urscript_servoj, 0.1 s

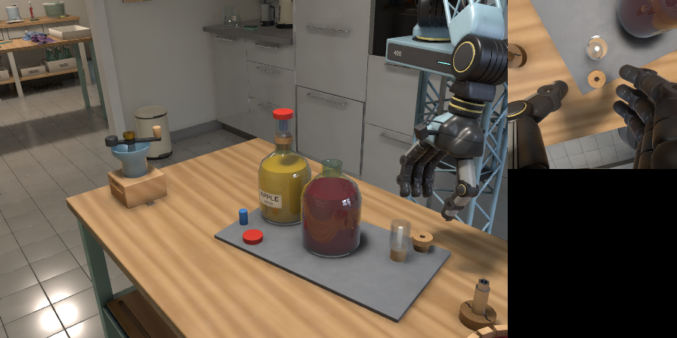R joints -39 52 16 86 143 -43 -9, 619 565 143, 23 -6 -97, -10 -99 3, 70, tips 0 -48 176, 30 46 178, 0 46 178, -30 46 178. Torso joints 591. Camera 1283 1159 600, -38 -83 -42, -90 43 -5
servoj([-0.6849, 0.8998, 0.2748, 1.4965, 2.4978, -0.7558, -0.1550])
rq_move(138)
set_thumb([0.000, -0.048, 0.176])
set_index([0.030, 0.046, 0.178])
set_middle([0.000, 0.046, 0.178])
set_ring([-0.030, 0.046, 0.178])
set_torso([0.591])

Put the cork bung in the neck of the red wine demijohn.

servoj([-0.6800, 0.9112, 0.2639, 1.5261, 2.4778, -0.7155, -0.1363])
rq_move(147)
set_thumb([0.000, -0.044, 0.176])
set_index([0.030, 0.042, 0.178])
set_middle([0.000, 0.042, 0.178])
set_ring([-0.030, 0.042, 0.178])
